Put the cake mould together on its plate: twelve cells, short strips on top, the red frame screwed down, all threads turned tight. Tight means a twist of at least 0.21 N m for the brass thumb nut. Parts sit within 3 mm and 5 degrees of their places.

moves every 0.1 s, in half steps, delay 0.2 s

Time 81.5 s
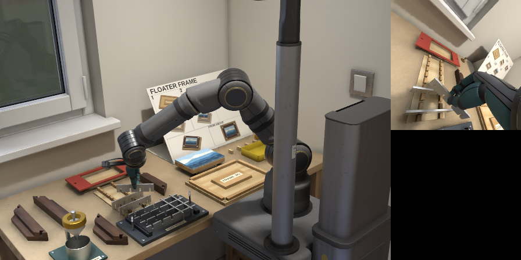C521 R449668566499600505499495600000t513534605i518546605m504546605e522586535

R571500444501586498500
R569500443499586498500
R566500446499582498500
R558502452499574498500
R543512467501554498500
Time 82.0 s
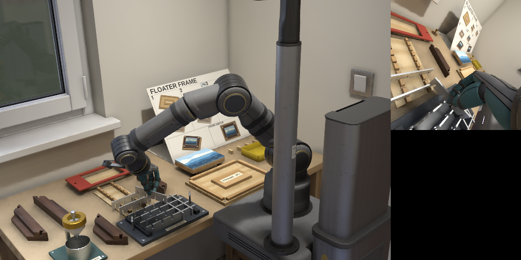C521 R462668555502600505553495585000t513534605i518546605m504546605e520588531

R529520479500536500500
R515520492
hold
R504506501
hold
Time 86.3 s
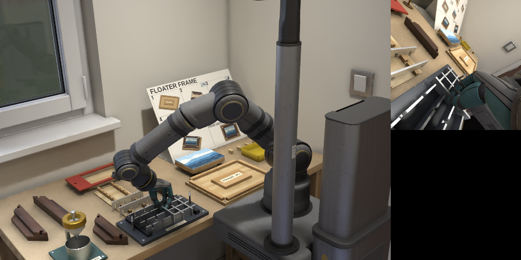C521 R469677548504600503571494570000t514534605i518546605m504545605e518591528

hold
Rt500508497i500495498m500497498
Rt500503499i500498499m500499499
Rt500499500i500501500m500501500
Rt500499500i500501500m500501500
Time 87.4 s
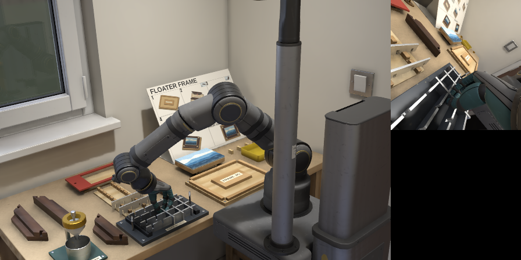C521 R469680548505600503571495570007t514530605i518550605m504550605e517592527

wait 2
R501486502
R499474504500498500500
R490464512500482500500
R477462520500464500500
R462470531500442500500
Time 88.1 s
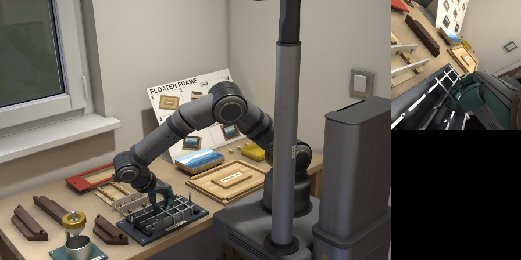C521 R469678548505600503571495570012t513527605i518551605m504552605e517592528

R451480538500428500500
R445490544499420502500
R443494546499416502500
R442496548499414502500
R442494548501414502500
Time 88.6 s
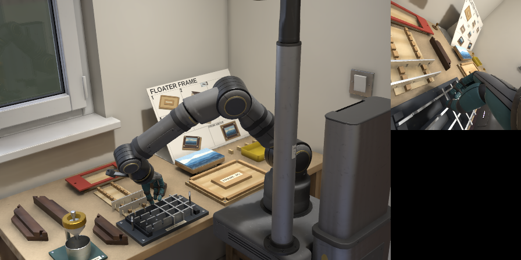C521 R463673553504600504544495590012t513527605i518551605m504552605e520589529

R442494548501414502500
R442494548501414502500
R442494548499414502500
R444496548499414502500
R447498545499420502500
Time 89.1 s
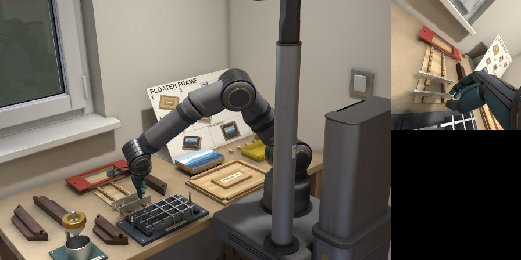C521 R451672562500600505488495599012t513527605i518551605m504552605e523585533

R453500540499428502500
R466510530499446502500
R478520519499466502500
R491520510
R496514505
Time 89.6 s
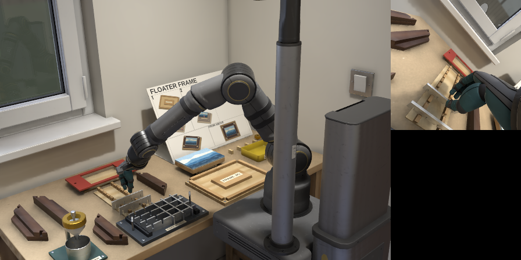C521 R441672570498600504441495581012t513527605i518551605m504552605e525583539

R501506504500498500500
hold
R501500502
hold
hold
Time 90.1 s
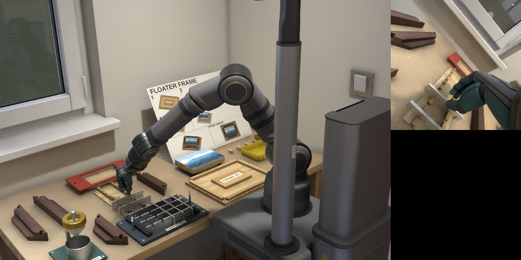C521 R440675571497600504435495576012t513527605i518551605m504552605e523584540

R502506501
R502512501
R502520501
R502522501499500502500
R502522501
R501518502
hold
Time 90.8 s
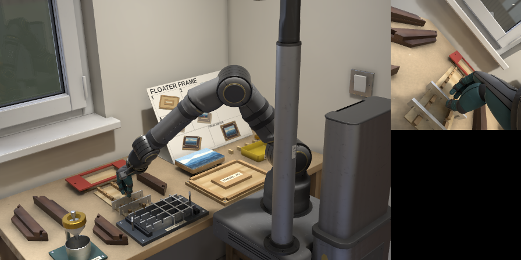C521 R440678571497600504435495576012t513527605i518551605m504552605e522585539

hold
hold
Rt500504500i500498500m499497500
Rt500507500i500496500m499495500
Ri500496500m500495500
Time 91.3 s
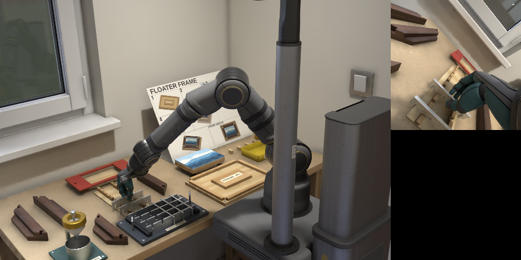C521 R440680571496600504435495576012t513527605i518551605m504552605e521586538

Rt500506499i500495500m500495500
Rt500505499i500495500m500495500
Rt500501499m500500499
Rt500506498i499498499m500499499
Rt501511497i499496498m500498499
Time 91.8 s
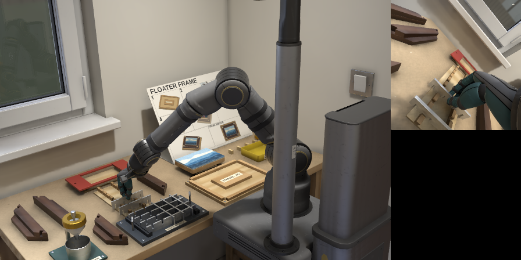C521 R440680571496600504435495576001t513533605i518547606m503546606e521586538

Rt501514495i499495497m500496498
Rt501512496i499494497
Ri499493497m501495498
R500496500
R499486502
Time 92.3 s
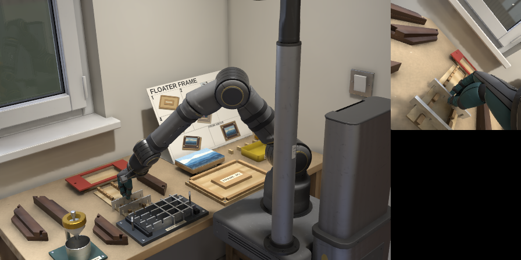C521 R440680571496600504435495576000t512534605i518546605m503547605e521586538

R500472500
R502448501
R505430497500506500500
R515434486500526500500
R525452472500550500500
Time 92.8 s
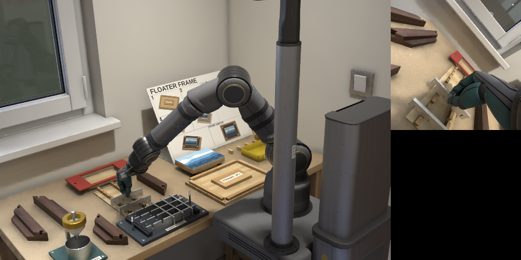C521 R440677571496600504435495576000t512534605i517546605m504546606e523584539

R535476458501568498500
R541488454501580498500
R544496450501584498500
R544498450500586500500
R544500450500586500500
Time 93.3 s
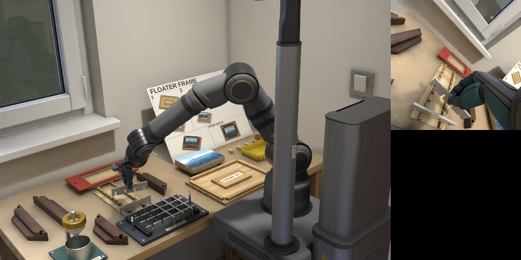C521 R444668565498600505461495592000t513534605i517546605m504546606e526583537

R544500450500586500500
R544500448501586498500
R544498450501584498500
R542498448499584498500
R544498450499584498500
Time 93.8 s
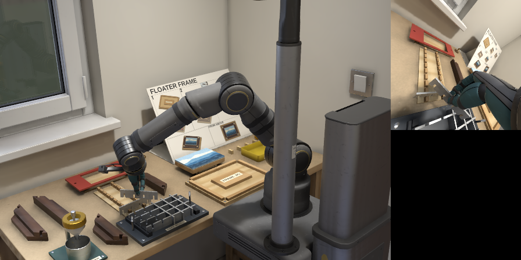C521 R452668556500600505517495598000t513534605i517546605m504546606e521588531

R541500454498580499500
R537502459501574498500
R527512470500554500500
R518520482500536500500
R510520493
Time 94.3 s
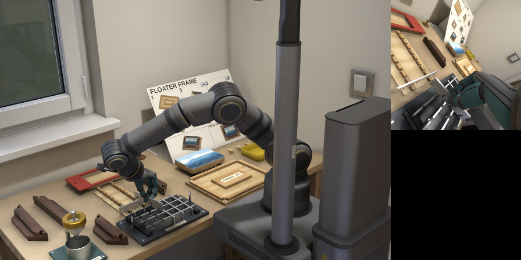C521 R460668546503600504565495576000t513534605i517546605m504546606e516593528

hold
R502504501
hold
hold
R501502498499496496500
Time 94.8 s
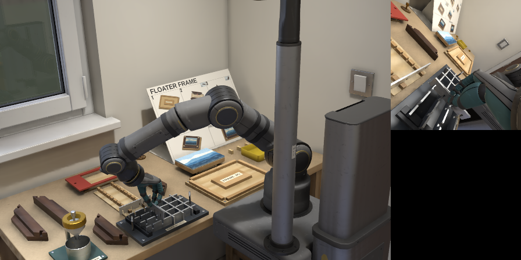C521 R463671543504600504576495565000t513534605i517546605m504546606e514595527

R499506496500494492500
R499514496501494490500
R499518498
R500524500
R500526500
R502522501500498500500
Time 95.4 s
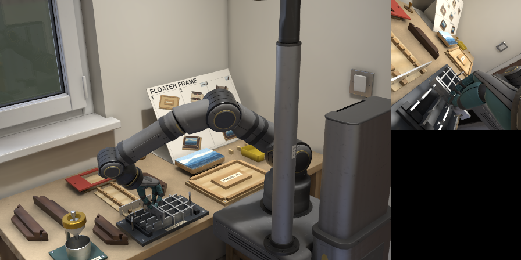C521 R462673542508600504574491567000t513534605i517546605m504546606e513597527

R502516501
R501510502
hold
hold
hold
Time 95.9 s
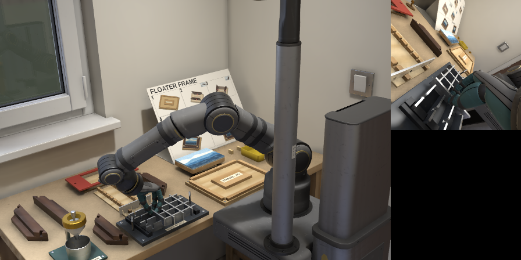C521 R463677542508600504573491567000t513534605i517546605m504546606e512598526

hold
R501502502
R501506502
R502512501
R500512500
R500510500
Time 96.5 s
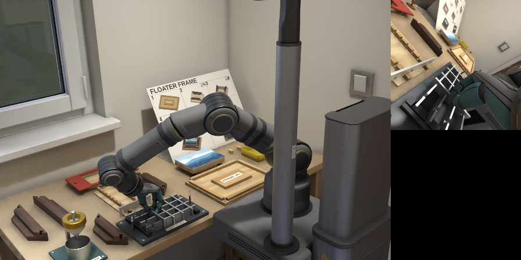C521 R463678542508600504573491567000t513534605i517546605m504546606e511599526

Rt500508497i500495498m500496498
Rt500503499i500498499m500499499
Rt500499500i500501500m500501500
Rt500499500i500501500m500501500
Rt500498500i500502500m500502500
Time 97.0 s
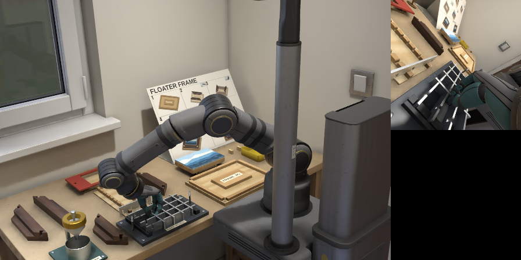C521 R462679542508600504573491567001t512534605i517547605m504547605e511600526

Rt500498500i500502500m500503500
Rt500494500i500504500m500505500
Rt500495500i500503500
Ri500501500m500502500
hold
hold
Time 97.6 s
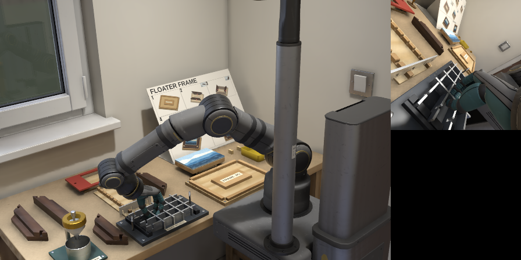C521 R462679542508600504573491567012t512528605i517552605m504552606e511600526

hold
R501486502
R501472504500498500500
R495462511500482500500
R488462519498462501500m500499500
R481472530498440501500
R475482534498426501500
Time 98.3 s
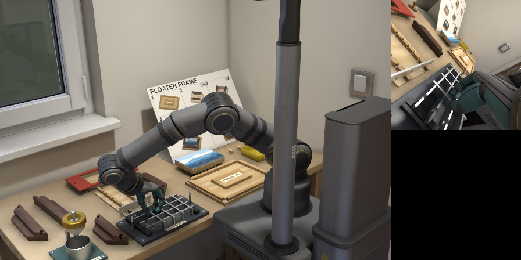C521 R462676543508600505571491570012t512527605i517551605m504552606e512598526

R472490538498418501500
R472494540498416501500
R471496542498414501500
R471496542499414502500
R471496542499412504500
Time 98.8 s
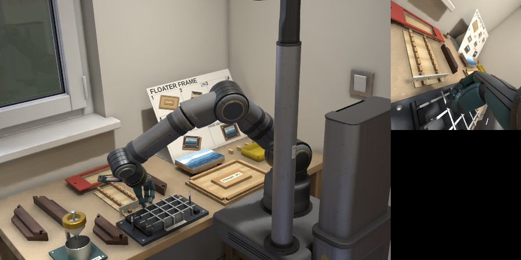C521 R457673549505600506530493595012t512527605i517551605m504551606e518591527

R472494540499412504500
R472494540497412503500
R472494540498414501500
R472498540498418501500
R475502536498426501500
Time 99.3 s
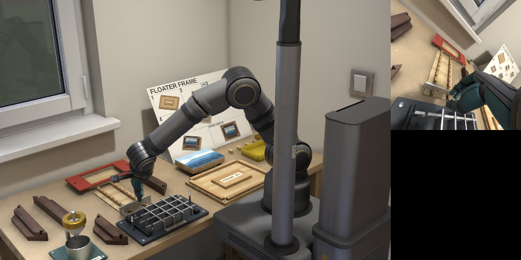C521 R451672557500600506473494596012t512527605i517551605m504551606e526584532

R481512528498444501500
R491520518498464501500
R495520509
hold
hold
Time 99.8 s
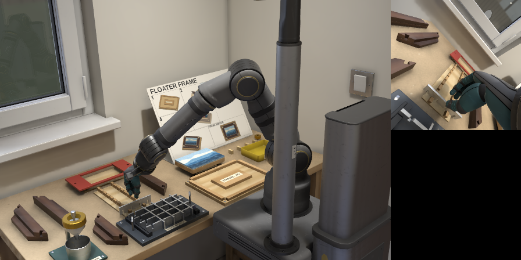C521 R447674562497600504437495577012t512527605i517551605m504551606e529580538

R501502502
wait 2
R502506501
R502512501501500502500
R502520501
R502522501
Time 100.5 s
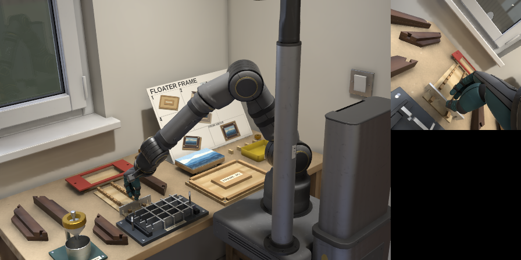C521 R447675562497600504436495576012t512527605i517551605m504551606e529581538

R501520502
R502518501
hold
hold
hold
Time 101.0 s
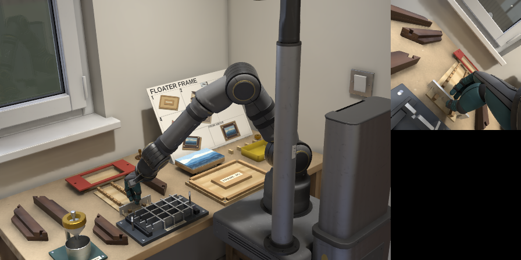C521 R447679562496600504436494576012t512527605i517551605m504551606e527582536

Rt500504500i500498500m500497500
Rt500506500i500496500m500494500
Rt500506500i500495500
Rt500506500i500495500m500494500
Rt500506499i500495500m500497499
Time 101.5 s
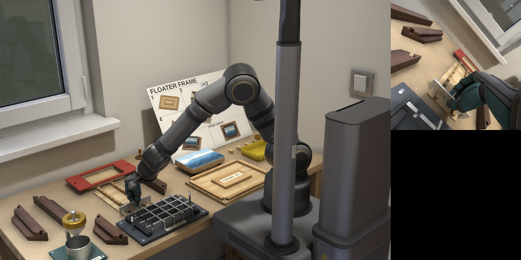C521 R447680562496600504436494576007t512530605i517550605m504549606e526583536

Rt500503499i500497500m500498499
R499500502t501507497i500497498m500497498
Rt501511496i500495497m500496498
Rt501513495i500494497m500495498
hold
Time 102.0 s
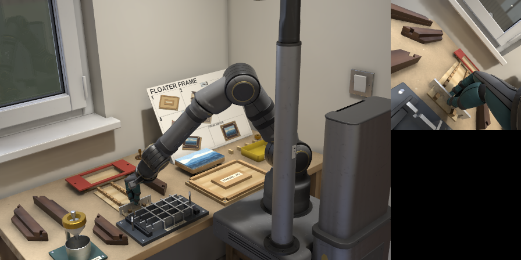C521 R447680562496600504436494576001t512532605i517546606m503546606e526583536

hold
R501486502t501511496
R501472502m501495497
R501446502
R502428499500506500500
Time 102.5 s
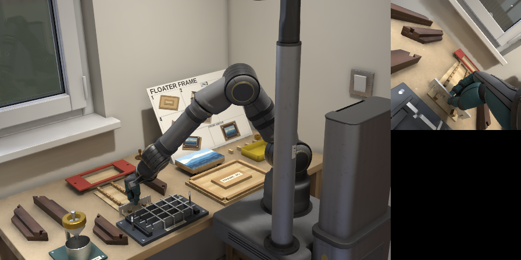C521 R447680562496600504436494576000t513534604i518546605m503546606e526583536

R506434487500526500500
R510452474498548499500
R515476463498568499500
R515490456498578499500
R517496455501584498500
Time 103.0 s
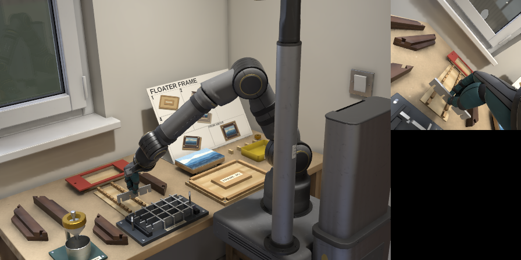C521 R448669561496600505443494582000t513534604i518546605m504546605e531580538

R517500455501586498500
R517500455501586498500
R519500456500584500500
R519500456500584500500
R519500456500584500500
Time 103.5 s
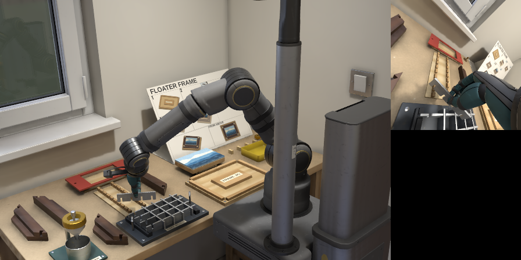C521 R450668552500600505494495600000t513534604i518546605m504546605e524585531

R517500455501584498500
R517498457499584498500
R516500459499580498500
R515502463498574499500
R512512472500556500500
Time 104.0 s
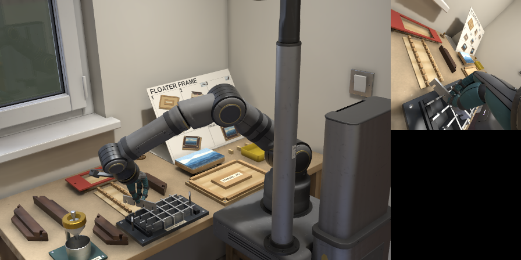C521 R454668544502600505543494590000t513534604i518546605m504546605e515594527

R509518484500536500500
R504518493
R502512499
hold
hold
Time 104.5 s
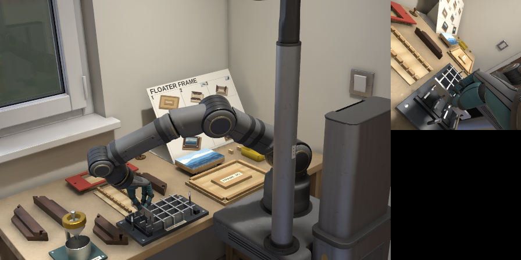C521 R456670538504600504576494565000t513534604i518546605m504546605e510601526

hold
hold
R502504499498498499500
R504510495499496498500
R506516495499494498500t502511496i499493497
R503520497
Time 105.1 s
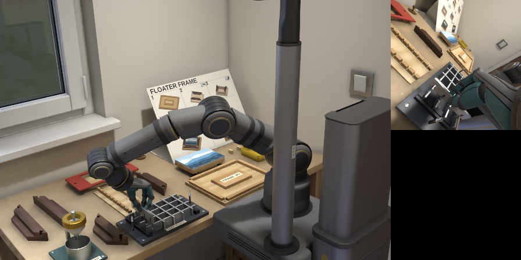C521 R456671538504600503576495565000t513534604i518546605m504546605e510601526

R502522501500498500500
R502524501
R501522502
R501516502
hold
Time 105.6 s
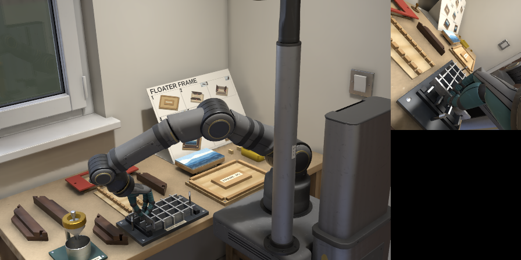C521 R456676537505600503574494567000t513534604i518546605m504545605e509602525

hold
hold
hold
R499504502498500499500
R499508502497500497500
R499512502
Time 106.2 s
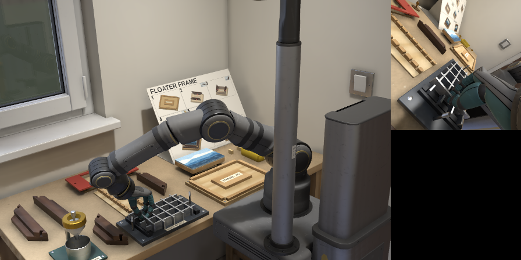C521 R457677537505600503574494567000t513534604i517546605m504545605e509603525

R501512502495500496500
R501508502497500497500
Rt500508497i500495498m500497499
Rt500503499i500498499m500499499
Rt500499500i500501500m500501500
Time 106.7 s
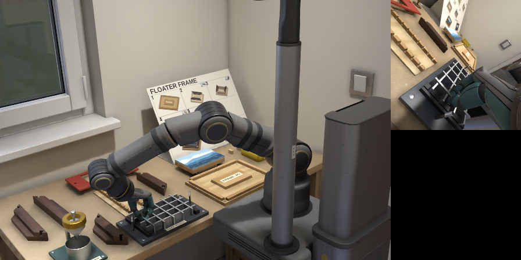C521 R456679537507600501574494567000t513534604i518546605m504545605e508604526

Rt500499500i500501500m500501500
Rt500498500i500502500m500502500
Rt500497500i500502500m500502500
Rt500495500i500504500m500504500
Rt500494500i500502500m500504500
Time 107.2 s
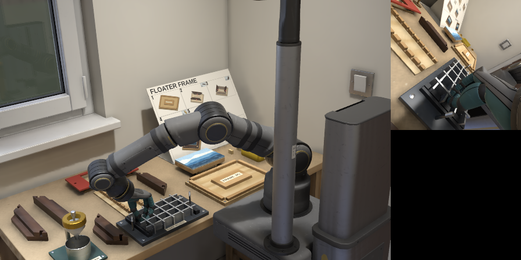C521 R456679537507600501574494567002t513532604i518548605m504547606e507604526

Rt500494501
Rt500495501m500501500
hold
hold
R501488502t501497500
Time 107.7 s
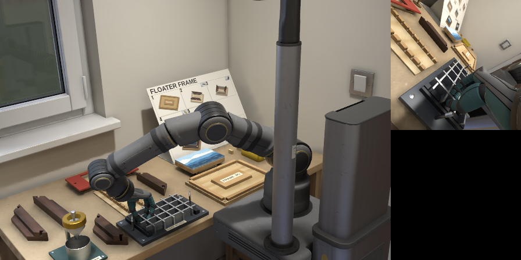C521 R456679537507600501574494567011t513527604i518550605m504551605e507604526

R501474504500498500500t501494500i500503500m500503500
R496460520498484499500t500490500i500509500m500508500
R491452537494464500500t499488500i500514500m500513500
R482456561490440499500t499486500i500517500m500516500
R477460579487422500500t500484500i500518500m500517500
R475466593485412500500t500487500i500513500m500513500
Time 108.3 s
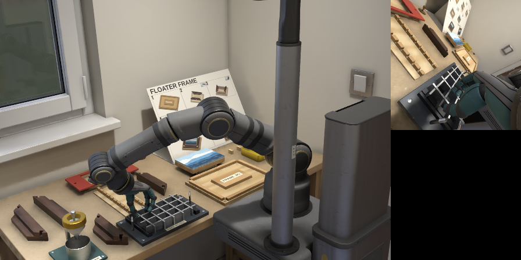C521 R456674540507600500567495574033t513516605i518561605m504562606e509601527

R473466598485406500500
R473468598485404500500i500503500
R471468598485402500500
R471468598485402500500
R471468598485402502500
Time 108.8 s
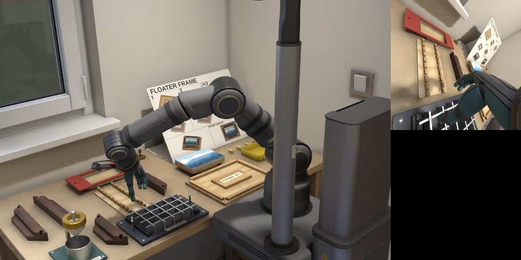C521 R451667557509599495516504599063t513501605i518577605m504577606e517590533

R473468598485402502500
R473468600485402502500
R473468600485402500500
R471470600487402500500
R470476602491402502500
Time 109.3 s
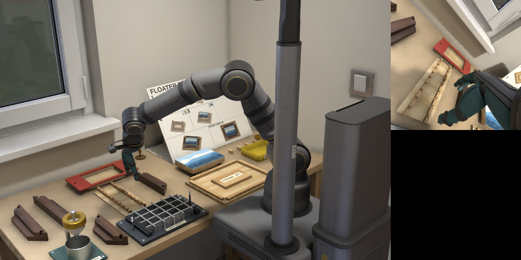C521 R445662575514599491453515587064t513501605i518578605m504577606e525582544

R470484602495402503500
R472494604501402504500
R471506606507402506500
R471518606514404508500
R473530607522404511500
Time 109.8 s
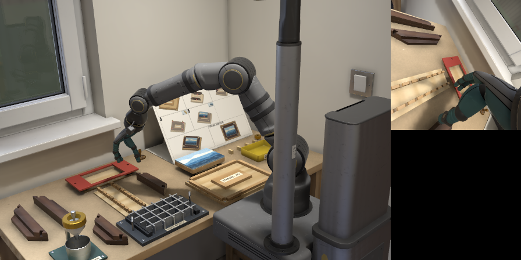C521 R439658594518598497411518541064t513501605i518578605m504577606e526583559

R473538607525406514500
R475542607529406515500
R475544607529406515500
R476546603529408515500
R479550594525418514500
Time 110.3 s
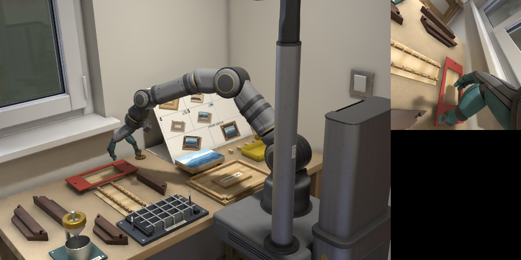C521 R433665614507598519402510482064t513501605i518578605m504577606e523593578

R483552578521432512500
R490552555514454508500
R495546532509474505500
R500534515
hold
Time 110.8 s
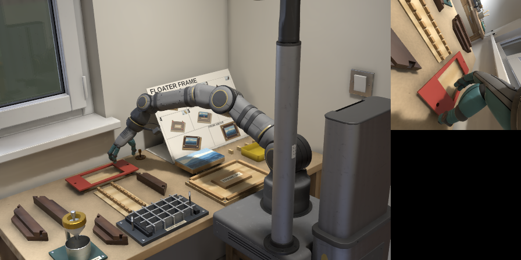C521 R429674630487594531420509440064t513501605i518578605m504577606e520612592

hold
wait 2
R500498500
R500500500
R501506498499498502500
R501516496
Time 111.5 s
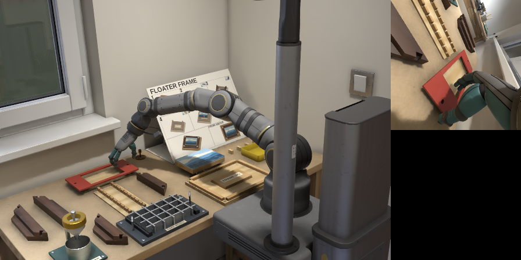C521 R429677631486594532422510438064t513501605i518578605m504577606e519616594

R501522496
R501526496
R501524498
R500520500
hold
